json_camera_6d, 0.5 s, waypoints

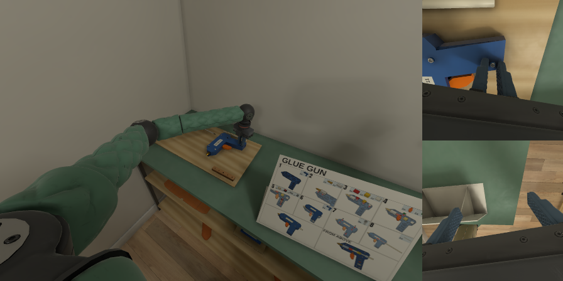R 722 58 407, 0 76 65, 94 22 -26, 110. L 181 14 941, 1 76 65, 66 48 -58, 15. Base. Head 20 40. Camera 1480, -1 -76 -65
{"right": {"position": [0.722, 0.058, 0.407], "rotation": [0.340, -0.611, 0.715, 0.940, 0.218, -0.262], "gripper": 0.110}, "left": {"position": [0.181, 0.014, 0.941], "rotation": [0.755, -0.427, 0.498, 0.656, 0.484, -0.579], "gripper": 0.015}, "base": [0.000, 0.000, 0.000], "head": [0.347, 0.699]}

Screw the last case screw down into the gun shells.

{"right": {"position": [0.722, 0.057, 0.407], "rotation": [0.340, -0.611, 0.715, 0.940, 0.218, -0.261], "gripper": 0.110}, "left": {"position": [0.181, 0.015, 0.941], "rotation": [-0.268, -0.620, 0.737, 0.963, -0.180, 0.199], "gripper": 0.015}, "base": [0.000, 0.000, 0.001], "head": [0.347, 0.699]}
